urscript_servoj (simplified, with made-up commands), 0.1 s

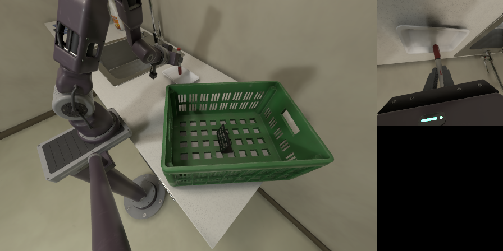R joints 15 34 42 142 13 -50 -28, 560 114 115, 80 33 -50, -38 92 0, 16. Camera 159 -406 466, 39 43 -81, 74 -67 0
servoj([0.2697, 0.5894, 0.7310, 2.4750, 0.2189, -0.8768, -0.4839])
rq_move(218)

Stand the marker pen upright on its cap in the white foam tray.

servoj([0.2571, 0.6048, 0.7263, 2.4667, 0.2262, -0.8846, -0.4900])
rq_move(227)
